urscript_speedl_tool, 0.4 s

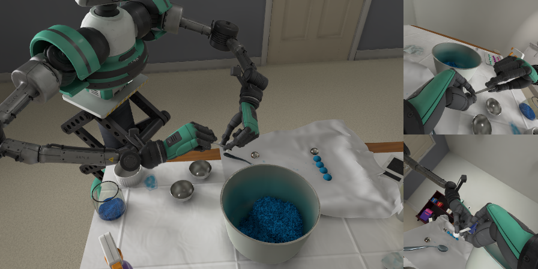R -5 577 627, 73 61 30, 57 -79 22, 6, tips 15 31 125, 16 61 126, 6 43 74, -10 40 66, -21 39 60. L 39 609 648, -71 61 -36, -46 0 89, 0, tips 15 -39 124, 17 -55 125, 6 -45 63, -10 -43 56, -22 -42 51. Camera 763, -3 66 75, 100 5 0

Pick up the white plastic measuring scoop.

speedl(in_tool([-0.001, 0.000, 0.001, 0.00, 0.00, 0.00]), a=5) # right
rq_move(255) # right
set_thumb([0.000, 0.015, 0.000]) # right
set_index([0.002, -0.018, -0.002]) # right
set_middle([0.000, 0.000, 0.000]) # right
set_ring([0.000, 0.000, 0.000]) # right
set_little([0.000, 0.000, 0.000]) # right
speedl(in_tool([0.000, 0.000, 0.000, 0.00, 0.00, 0.00]), a=5) # left
rq_move(255) # left
set_thumb([0.000, 0.000, 0.000]) # left
set_index([0.000, 0.000, 0.000]) # left
set_middle([0.000, 0.000, 0.000]) # left
set_ring([0.000, 0.000, 0.000]) # left
set_little([0.000, 0.000, 0.000]) # left
